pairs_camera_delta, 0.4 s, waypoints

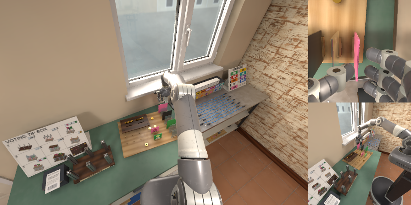R 85 -19 1140, -4 64 77, -34 -73 60, 15, tips 0 -20 176, 30 18 178, 0 18 178, -30 18 178. Base. Camera 963, 0 -71 -70

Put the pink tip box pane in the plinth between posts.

position x=+4 y=+34 z=+38 rotation rx=+0.6 ry=+0.1 rz=+0.4 grip=+1 thumb thumb_x=+0 thumb_y=+0 thumb_z=+0 index index_x=+0 index_y=+0 index_z=+0 middle middle_x=+0 middle_y=+0 middle_z=+0 ring ring_x=+0 ring_y=+0 ring_z=+0 | base forward=+0 left=+0 turn_left=+0.0
